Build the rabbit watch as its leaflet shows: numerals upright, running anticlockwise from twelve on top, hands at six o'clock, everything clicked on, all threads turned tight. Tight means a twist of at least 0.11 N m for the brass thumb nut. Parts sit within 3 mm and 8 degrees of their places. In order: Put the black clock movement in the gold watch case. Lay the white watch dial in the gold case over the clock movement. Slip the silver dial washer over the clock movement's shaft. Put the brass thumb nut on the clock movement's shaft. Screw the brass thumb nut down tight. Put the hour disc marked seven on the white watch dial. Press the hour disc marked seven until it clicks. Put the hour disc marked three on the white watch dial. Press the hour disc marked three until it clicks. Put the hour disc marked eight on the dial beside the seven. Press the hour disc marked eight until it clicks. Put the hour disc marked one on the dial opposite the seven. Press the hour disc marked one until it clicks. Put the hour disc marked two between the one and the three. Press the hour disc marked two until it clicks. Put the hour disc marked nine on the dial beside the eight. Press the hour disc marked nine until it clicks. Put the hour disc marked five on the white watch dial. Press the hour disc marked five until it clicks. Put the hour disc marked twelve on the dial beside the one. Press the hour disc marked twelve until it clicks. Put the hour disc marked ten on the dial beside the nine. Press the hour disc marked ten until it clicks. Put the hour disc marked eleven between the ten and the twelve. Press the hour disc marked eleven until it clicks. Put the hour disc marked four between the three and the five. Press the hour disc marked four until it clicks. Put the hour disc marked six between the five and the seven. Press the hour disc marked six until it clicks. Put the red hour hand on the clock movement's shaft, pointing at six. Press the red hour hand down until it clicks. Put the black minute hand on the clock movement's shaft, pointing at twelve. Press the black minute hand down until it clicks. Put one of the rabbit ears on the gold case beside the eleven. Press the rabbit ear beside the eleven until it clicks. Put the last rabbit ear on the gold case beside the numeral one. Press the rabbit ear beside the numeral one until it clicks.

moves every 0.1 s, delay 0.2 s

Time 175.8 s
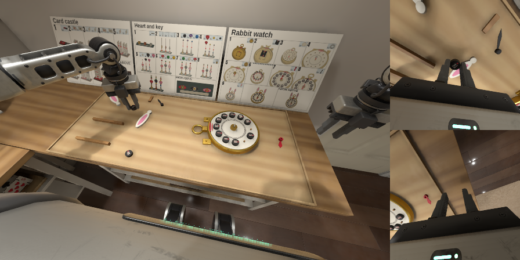C553 R612590314500600500593500464035e628539244 L439595350500600501598500518024e392536293 E510553

L557494480500520499500
L557496480500520499500
L557496480500520500500
L556497480499520500500
L556498480500520500500
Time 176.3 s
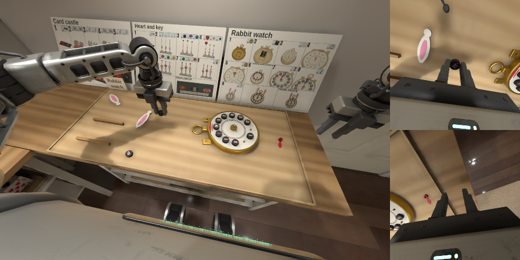C553 R612590314500600500593500464035e628539244 L470592339500600500598500479024e405537304 E510553

L557499480500520499500
L557499480500520499500e548497516
L556499480500520500500e551496513
L556499480500520500500e551501508
L557501480500520499500e553501504
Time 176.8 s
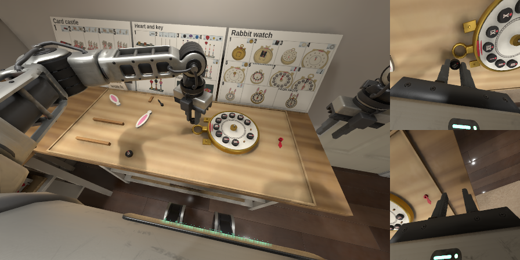C553 R612590314500600500593500464035e628539244 L505591327499600500580501441024e434537316 E510553

L557502480500520499500e554500500
L555503481500519499500e553500496
L552503481500518499500e552503491
L544506484500516500500e542502489
L534509488500512499500e534504489
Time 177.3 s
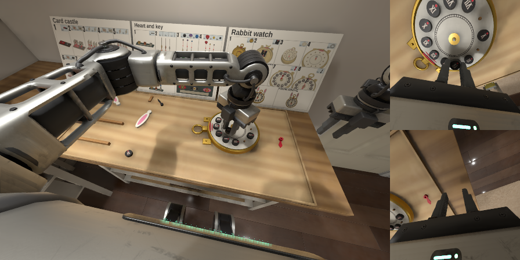C553 R612590314500600500593500464035e628539244 L533592317500600500556500417024e458536317 E510553

L518511494501506499500e517504494
L505510498e504504498
L500506501
L500502501
hold
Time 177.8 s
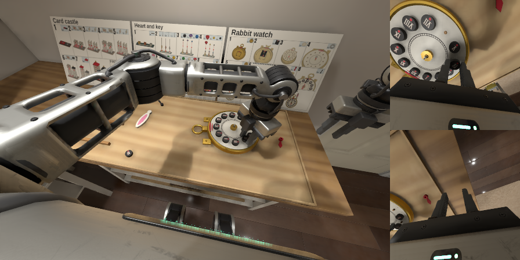C553 R612590314500600500593500464035e628539244 L545597313500600500543500410024e473539312 E510553

hold
hold
L500503500499500500500
L501507500
L501508500
L501508500
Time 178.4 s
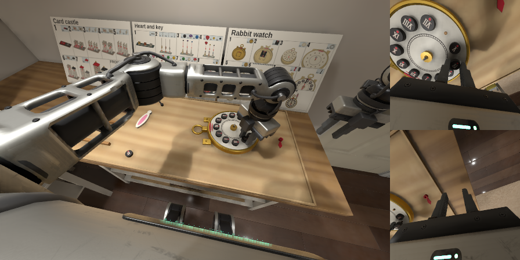C553 R612590314500600500593500464035e628539244 L545599313500600499543499410024e473540312 E510553

hold
L500503500
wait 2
L500502500500500500511
hold
L500501500
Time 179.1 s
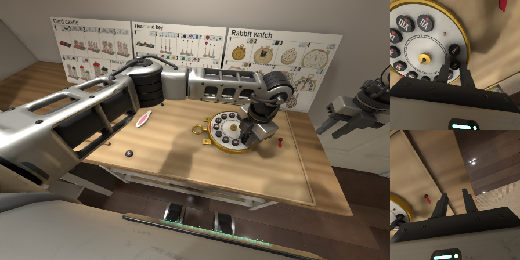C553 R612590314500600500593500464035e628539244 L545600313500600500543500410024e473541312 E510553

L500498500
L500493500
L501490499
L504493492
L506498485
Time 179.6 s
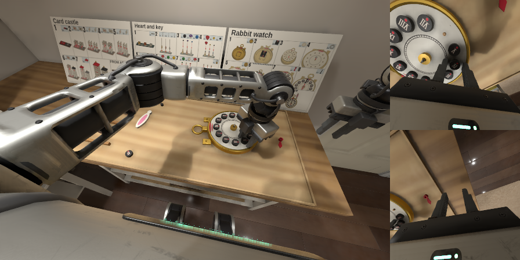C553 R612590314500600500593500464035e628539244 L545599313500600500543500410035e473540312 E510553

L505503489
L502506496
L500509500
L500512500
L500513500
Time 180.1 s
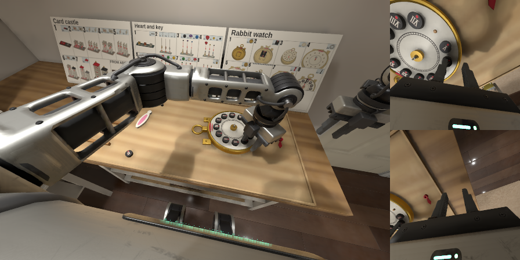C553 R612590314500600500593500464035e628539244 L548599309500600500543500410035e476540311 E510553

hold
hold
L499503500
L497494500
L482488499
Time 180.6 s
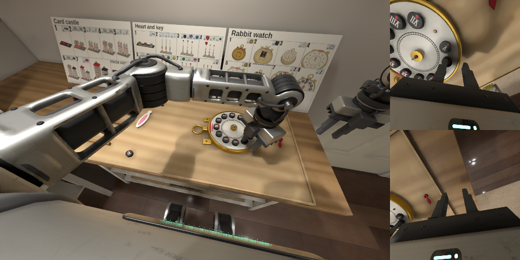C553 R612590314500600500593500464035e628539244 L548599309500600501543501410035e476540311 E510553

L465487498
L452491498500499500500
L445495498
L441497497
L440498497499499500500
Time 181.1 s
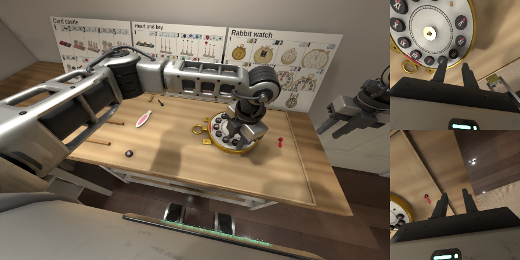C553 R612590314500600500593500464035e628539244 L528594308500600501544500410035e456538317 E510553

L440498497
L440499497500499501500
L440500497500499501500
L440501497
L440502497499499501500
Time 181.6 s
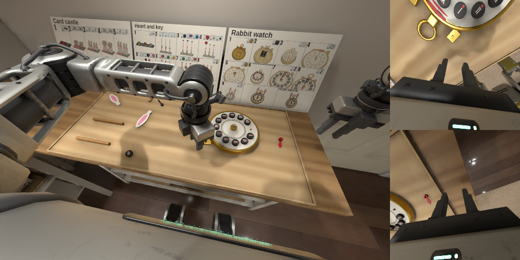C553 R612590314500600500593500464035e628539244 L498593306501600501546500411035e430537315 E510553

L440503497
L440503497
L441504497
L442505497500499501500
L445507497
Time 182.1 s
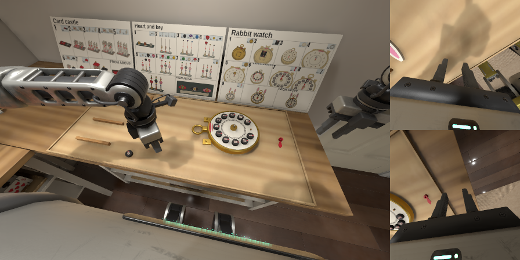C553 R612590314500600500593500464035e628539244 L466594304500600500546500411035e397536298 E510553

L455509498500499500500
L467511499
L482512500
L494512500
L499507500
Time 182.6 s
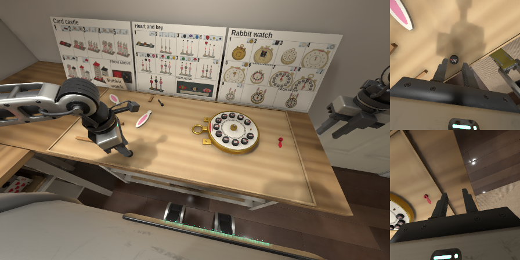C553 R612590314500600500593500464035e628539244 L442599303501600500548500412035e378532272 E510553

hold
L501500500
hold
hold
hold
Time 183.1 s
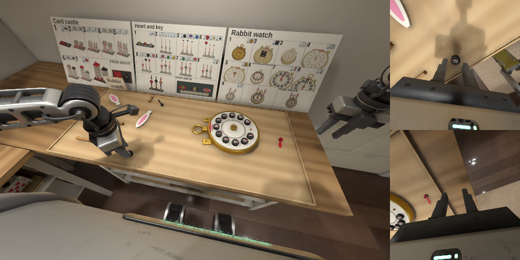C553 R612590314500600500593500464035e628539244 L441601303500600500548500412035e378532271 E510553

L501505500
L502510500
L502512500
L501512500
hold
L499502500
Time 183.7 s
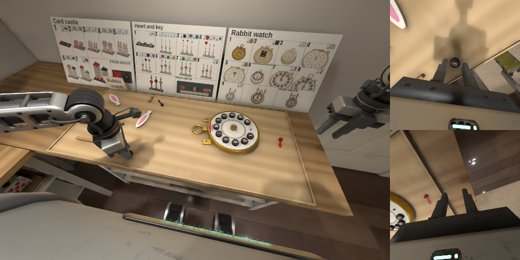C553 R612590314500600500593500464035e628539244 L442606303500600500548500412035e379534272 E510553

hold
hold
L500500500500500500465
hold
hold
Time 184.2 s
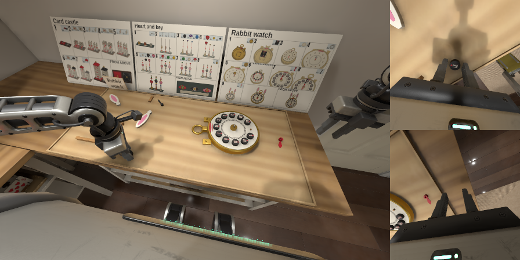C553 R612590314500600500593500464035e628539244 L442607303500600500548500412035e379534272 E510553

hold
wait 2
L500495500
L502489500500501500500
L513482503500507500500
L527477506500514500500
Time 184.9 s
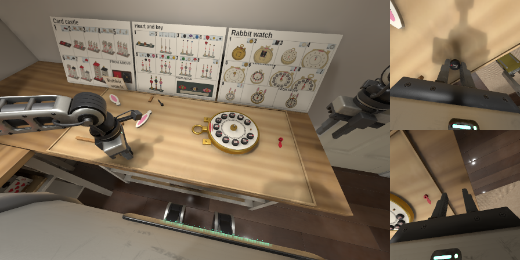C553 R612590314500600500593500464035e628539244 L442606303500600500548500412024e378534272 E510553

L541479508500522501500e524500544
L551484510500528500500
L555488512499530500500
L556490512499530500500
L557492512500531500500
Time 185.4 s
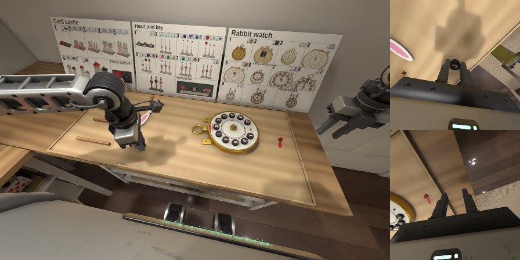C553 R612590314500600500593500464035e628539244 L459596306500600500518500402024e389534290 E510553

L557494511501531499500
L557495511501531499500
L557496512500531499500e557495523
L558497512500531499500
L558498512500531499500
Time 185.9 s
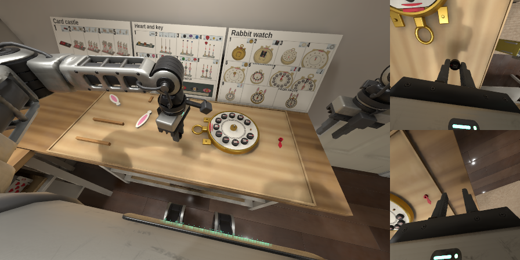C553 R612590314500600500593500464035e628539244 L490592313499600500459500409024e418535312 E510553

L557498512500531499500
L557499512501531499500
L557501512501531499500
L557503512501531499500
L556504512501530499500
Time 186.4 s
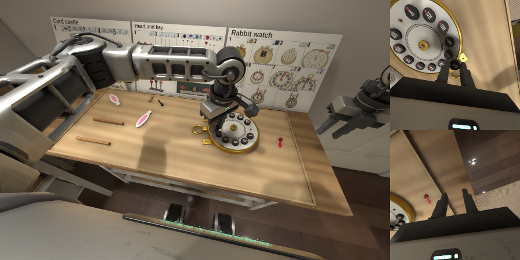C553 R612590314500600500593500464035e628539244 L525590320499600499412499453024e456533317 E510553

L553505512501528499500
L543509510500524499500
L532512508500518499500
L517513505501509499500
L505512503
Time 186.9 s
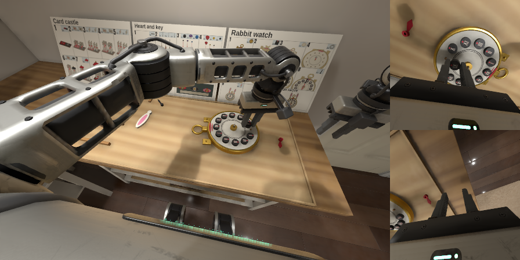C553 R612590314500600500593500464035e628539244 L552594326500600499400500503024e484535308 E510553

L499508502501500500500
hold
L500501500
hold
hold
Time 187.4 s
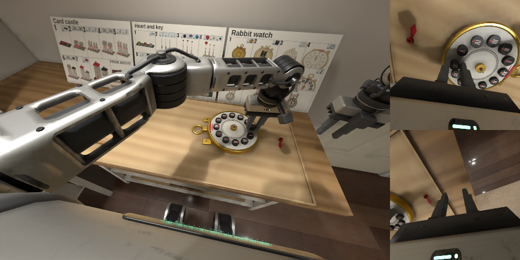C553 R612590314500600500593500464035e628539244 L555598327500600500400500508024e486536306 E510553

hold
L500503500
L500506500499499500500
L500507500
L500507500
L500506500
hold
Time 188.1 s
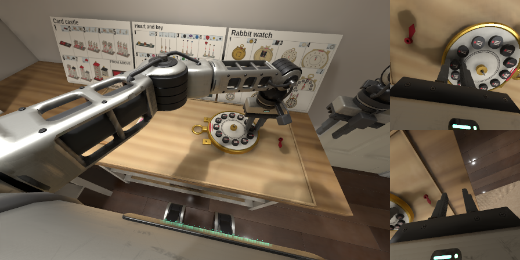C553 R612590314500600500593500464035e628539244 L555599327500600499400500507024e486537306 E510553

hold
L500502500500500500511
L500501500
hold
L500497500
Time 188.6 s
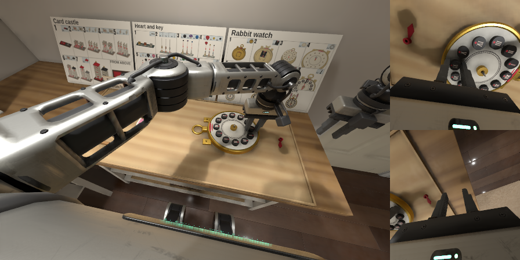C553 R612590314500600500593500464035e628539244 L555601327500600499400500507035e487538306 E510553

L500493500
L498490501
L490493502
L483498502
L487503502
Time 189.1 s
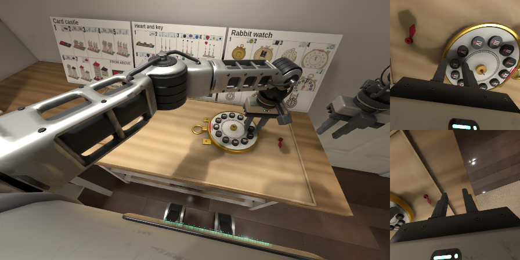C553 R612590314500600500593500464035e628539244 L555598327500600499400500507035e486537306 E510553

L496506501
L500510500
L500512500
L500513500
L500512499500500501500
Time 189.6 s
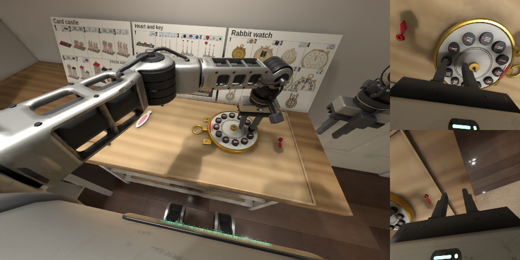C553 R612590314500600500593500464035e628539244 L550599328501600500400501507034e480537310 E510553

hold
hold
R494500502500500500489 L500495500
R485500504 L497480501500499502500
R471500506 L486474506500497501500
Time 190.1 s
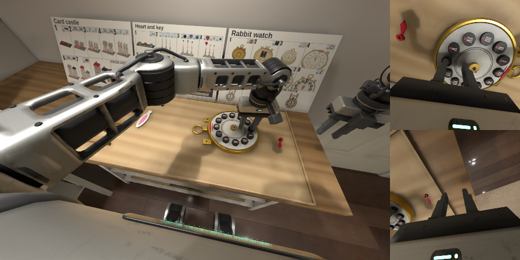C553 R612590314500600500593500464035e628539245 L550599328502600500400502507034e480537310 E510553

R460501507 L472479512500494500500
R454507509 L458488520500491500500
R455512508 L450493524500490500500
R465518506 L447497524499489500500
R479522504 L447498524499489501500
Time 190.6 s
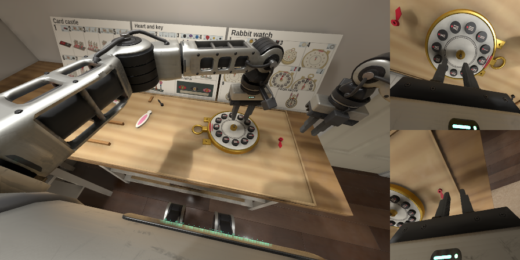C553 R595591317500600500593500464024e625542252 L538589333500600500400500498035e468532315 E510553

R490520501 L447499524500489501500
R497513500 L447500525500488500500
R500507500 L446501525500488500500
L447502524500489501500
R500501500 L447502524500489501500
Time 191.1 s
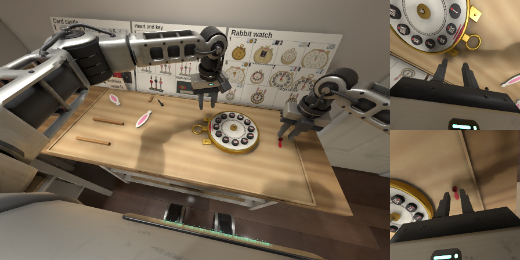C553 R584601319500600500593500464024e621547257 L509588346501600500403501477035e442531318 E510553

L447502524500489500500
L447502525500489500500
L449502524500489501500
L455502520500491501500
L463502517500493500500
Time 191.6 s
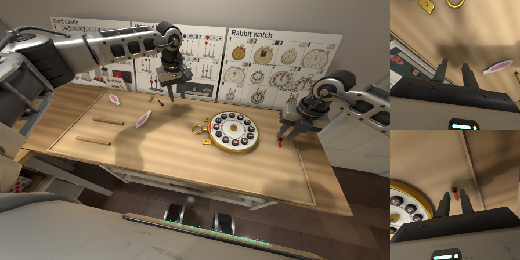C553 R584602319500600500593500464024e621548257 L476589361500600500411500454035e420531313 E510553

L474502513500494500500
L484501508500496500500
L492500503
L498500501
hold
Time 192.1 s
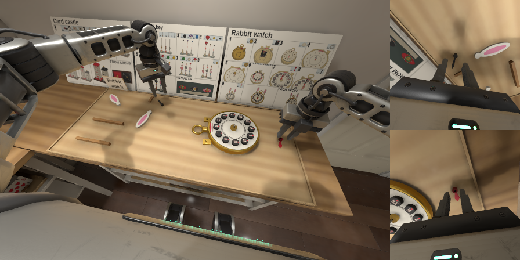C553 R584602319500600500593500464024e621548257 L461590367500600500417500445035e416532311 E510553

hold
hold
hold
R501505501
R501509502500501500500
R501512501 L500500500
